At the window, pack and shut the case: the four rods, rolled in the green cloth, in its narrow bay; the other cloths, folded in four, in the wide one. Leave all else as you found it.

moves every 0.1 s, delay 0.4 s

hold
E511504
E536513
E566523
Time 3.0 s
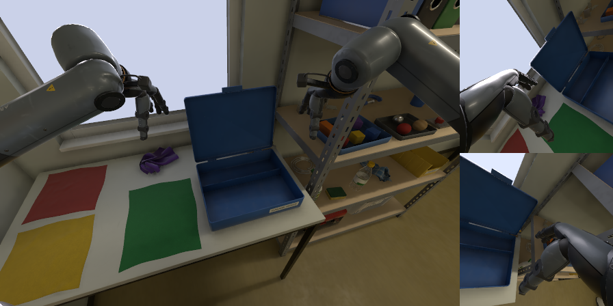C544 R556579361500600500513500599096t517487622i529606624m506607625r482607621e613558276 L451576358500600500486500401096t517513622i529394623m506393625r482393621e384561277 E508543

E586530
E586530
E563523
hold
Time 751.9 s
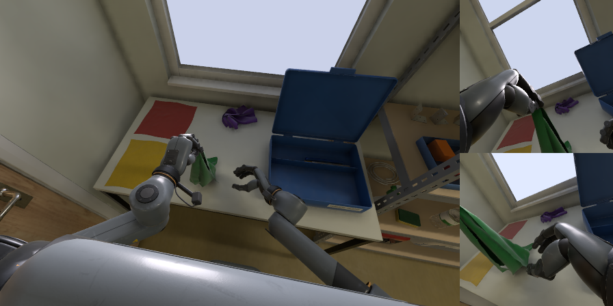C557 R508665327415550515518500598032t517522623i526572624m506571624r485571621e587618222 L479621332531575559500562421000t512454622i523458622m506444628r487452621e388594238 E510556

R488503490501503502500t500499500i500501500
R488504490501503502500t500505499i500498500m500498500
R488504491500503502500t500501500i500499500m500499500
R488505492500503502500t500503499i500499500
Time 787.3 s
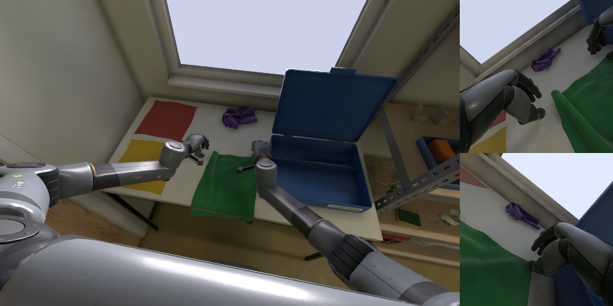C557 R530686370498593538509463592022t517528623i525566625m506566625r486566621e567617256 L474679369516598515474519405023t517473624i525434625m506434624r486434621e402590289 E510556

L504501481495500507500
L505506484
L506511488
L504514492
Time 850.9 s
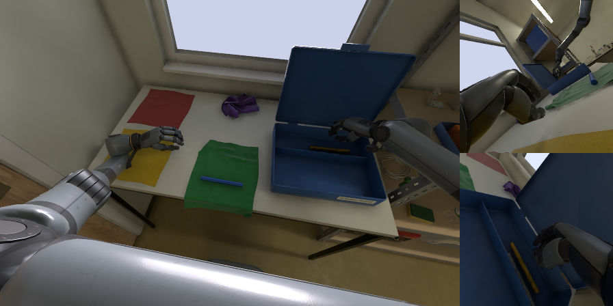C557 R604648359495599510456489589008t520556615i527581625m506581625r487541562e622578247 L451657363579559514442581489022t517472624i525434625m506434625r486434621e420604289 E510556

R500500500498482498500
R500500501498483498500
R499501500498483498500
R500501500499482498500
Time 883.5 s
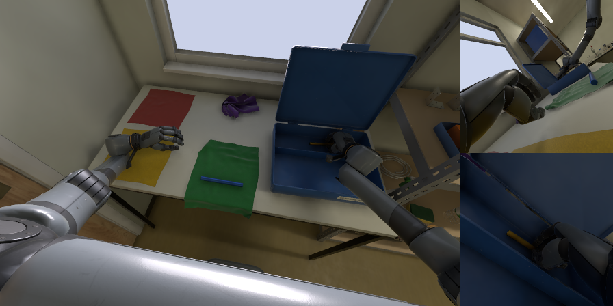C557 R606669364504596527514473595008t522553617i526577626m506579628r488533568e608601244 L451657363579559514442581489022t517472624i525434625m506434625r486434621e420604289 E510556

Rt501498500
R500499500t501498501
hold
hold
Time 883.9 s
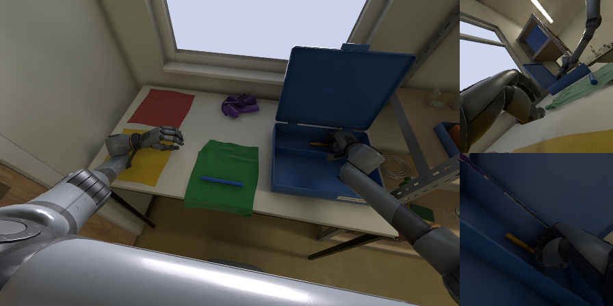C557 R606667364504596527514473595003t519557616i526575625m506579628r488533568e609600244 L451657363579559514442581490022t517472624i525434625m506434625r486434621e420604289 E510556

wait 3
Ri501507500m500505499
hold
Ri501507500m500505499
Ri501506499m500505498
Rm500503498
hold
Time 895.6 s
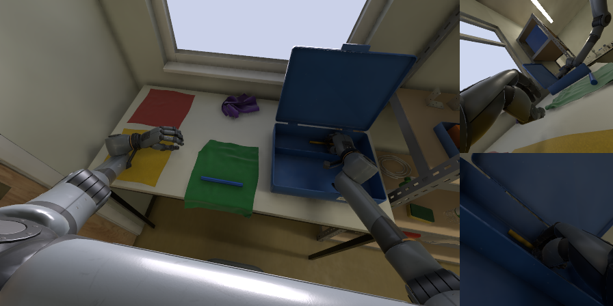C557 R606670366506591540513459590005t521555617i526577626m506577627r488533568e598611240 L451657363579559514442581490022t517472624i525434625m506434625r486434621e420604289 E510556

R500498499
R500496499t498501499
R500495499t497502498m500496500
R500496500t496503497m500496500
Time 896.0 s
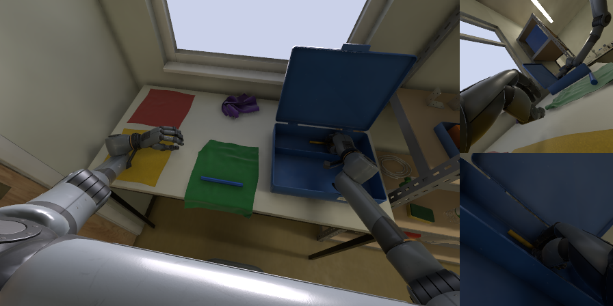C557 R605669366506592540513460591005t521555617i526577626m506576627r488533568e598611240 L451657363579559514442581489022t517472624i525434625m506434625r486434621e420604289 E510556

R500497500t497504497
R500498500t499503498i500498500m500496500
R500498500t501500501
Rt503498502i500499500
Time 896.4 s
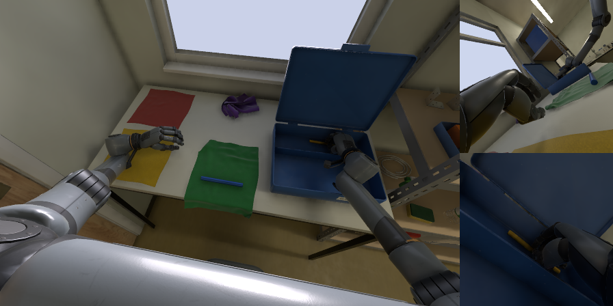C557 R605668365506591540513460591002t520555617i526574626m506573627r488533568e599610239 L451657363579559514442581490022t517472624i525434625m506434625r486434621e420604289 E510556

hold
hold
hold
hold
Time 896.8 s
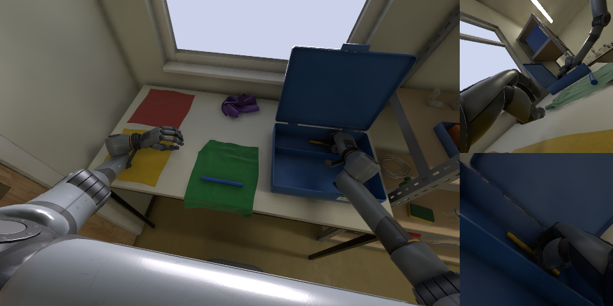C557 R605667365506591540513459590000t518557615i526571626m506569627r488533568e600610239 L451657363579559514442581489022t517472624i525434625m506434625r486434621e420604289 E510556

R500497501498500501500t500499501
R500495502494500501500
R499492503490500501500t500499500
R500492503488500502500
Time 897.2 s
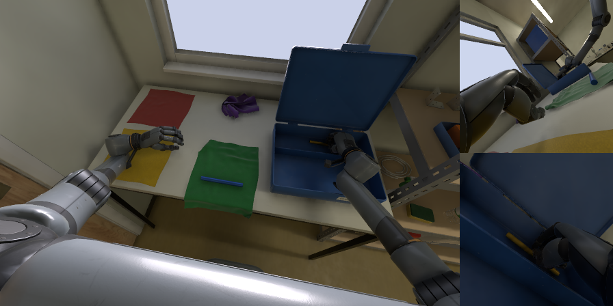C557 R605667365506591540513459590000t521556616i526571626m506568627r488533568e600610239 L451657363579559514442581489022t517472624i525434625m506434625r486434621e420604289 E510556

R500493502489500502500
R500495501492500502500
R500497500496500501500
hold
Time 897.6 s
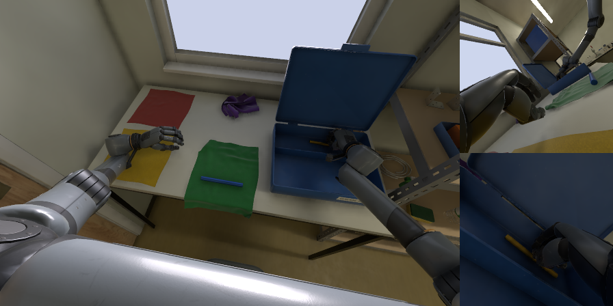C557 R605665366505595531514469594000t520555617i526571626m506568627r488533568e606603242 L451657363579559514442581489022t517472624i525434625m506434625r486434621e420604289 E510556

hold
hold
Rt498485506i500500499m500502499
hold
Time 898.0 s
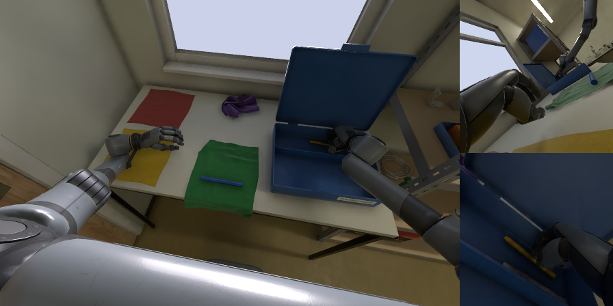C557 R605663366503598521514479597000t520555616i526571626m506568627r488533568e612595247 L451657363579559514442581489022t517472624i525434625m506434625r486434621e420604289 E510556

Rt497485505i500500499m500501499
Rt498488503m500499499
hold
Rm500499499
hold
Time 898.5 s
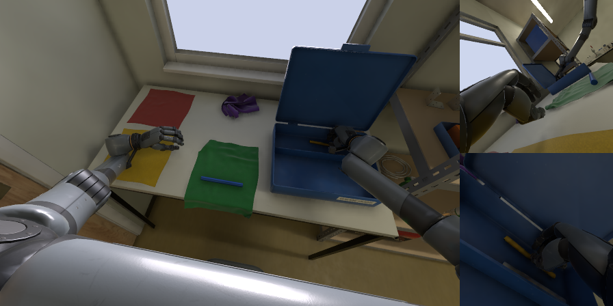C557 R605663366503598521514479597011t519543621i526571625m506569626r488533568e612595247 L451657363579559514442581489022t517472624i525434625m506434625r486434621e420604289 E510556

hold
hold
hold
hold
hold
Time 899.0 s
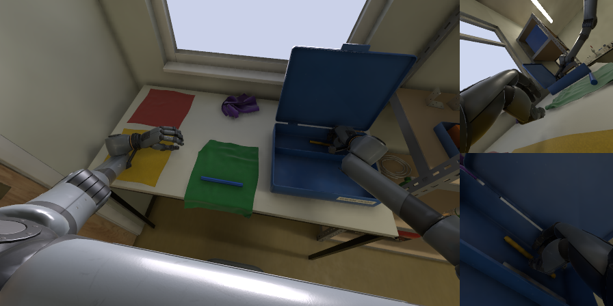C557 R605663366503598521514479597019t517533624i526571624m506568625r488533568e612595247 L451657363579559514442581489022t517472624i525434625m506434625r486434621e420604289 E510556

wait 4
R500500500499500500500
R500501500498500500500
R500502500498501500500
R501504500497501500500
R501506500495501501500m500500499
R500500501500500500500
R500499502501500500500m500501500
hold
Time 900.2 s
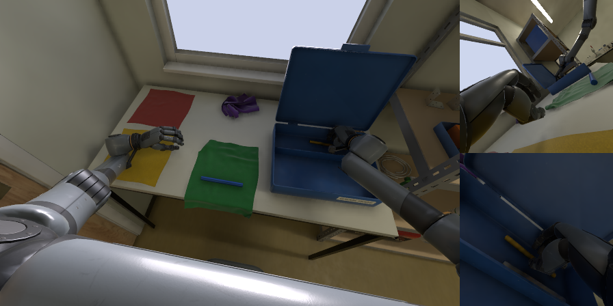C557 R605664366503598519515480597019t517533624i526571624m506568625r488533568e612594248 L451657364579559514442581490022t517472624i525434625m506434625r486434621e420604289 E510556

hold
hold
hold
R501500500498500500500t500506500i500497501m500497500
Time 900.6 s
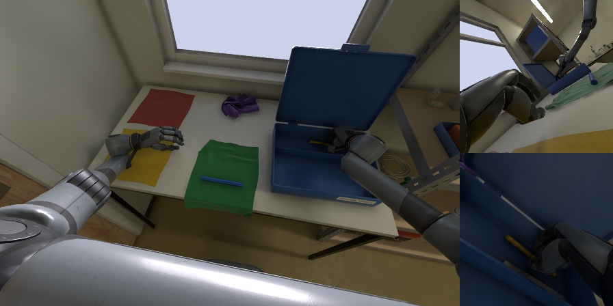C557 R605664366503598519515481597019t517533624i526571624m506567624r488533568e612594248 L451657363579559514442581489022t517472624i525434625m506434625r486434621e420604289 E510556

Rm500497501
Rt500505500
Ri500497500m500498500
Ri500497500
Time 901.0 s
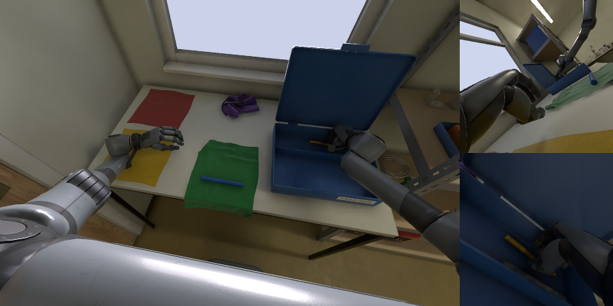C557 R605664366503598518516482597019t517533624i526571624m506567624r488533568e612594249 L451657364579559514442581490022t517472624i525434625m506434625r486434621e420604289 E510556

Ri500497500
Ri500497500
Ri500497500
Ri500497500
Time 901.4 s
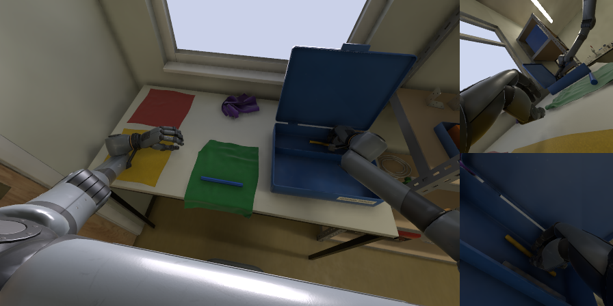C557 R605664366503599516516483597011t517539624i525568625m506564625r488533568e613593249 L451657363579559514442581489022t517472624i525434625m506434625r486434621e420604289 E510556

Ri500497500
Ri500497500
Ri500497500
Ri500497500
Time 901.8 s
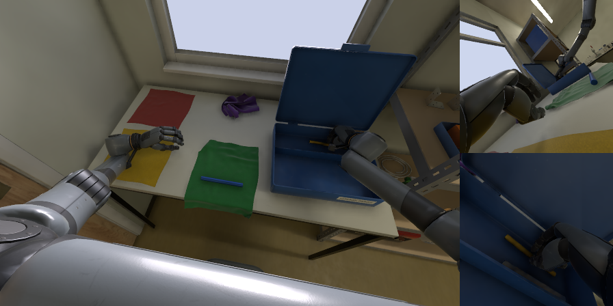C557 R605664366503599516516483597008t517539624i525564625m506564625r488533568e613593249 L451657363579559514442581489022t517472624i525434625m506434625r486434621e420604289 E510556

R498501500499500500500i500497500
R495502499498500501500i500496499
R491504498497500501500i500496499
R489505497496500501500
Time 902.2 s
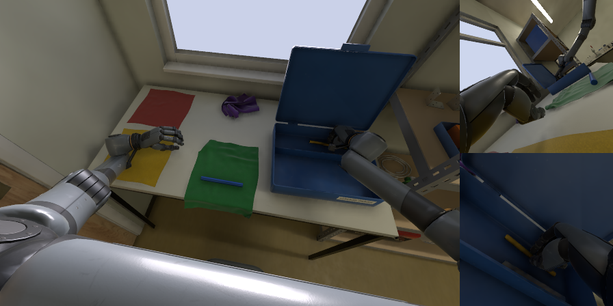C557 R605664366503599516516483597006t517539624i525560625m506564625r488533568e613593249 L451657363579559514442581489022t517472624i525434625m506434625r486434621e420604289 E510556

R486505497495500501500i500499500
R484507497495500501500
R483505499496500501500
R482504500497500500500m500501501
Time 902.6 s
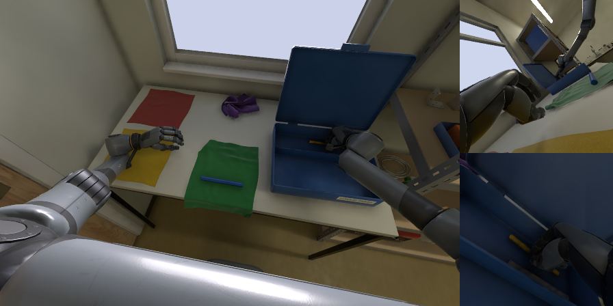C557 R603665365502599513516487598004t517539624i524556625m506563624r488533568e612593250 L451657363579559514442581489022t517472624i525434625m506434625r486434621e420604289 E510556

R482501501498500500500
R482499501498500500500
R482499502t500499500
R483500503499500500500
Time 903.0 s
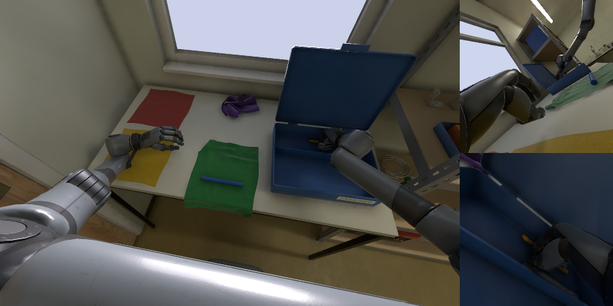C557 R596667364501600507516493598004t517539624i524555625m506563624r488533568e611594252 L451657363579559514442581489022t517472624i525434625m506434625r486434621e420604289 E510556

R483500502499499501500
R483500502
R482500502
R482500502499500500500
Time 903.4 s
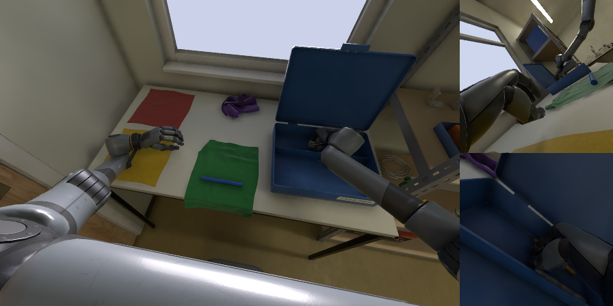C557 R588667365501600505516495599004t517539624i524555625m506563625r488533568e609595254 L451657363579559514442581490022t517472624i525434625m506434625r486434621e420604289 E510556

R483500502e495501507
R482500502
R483500502
R483500501
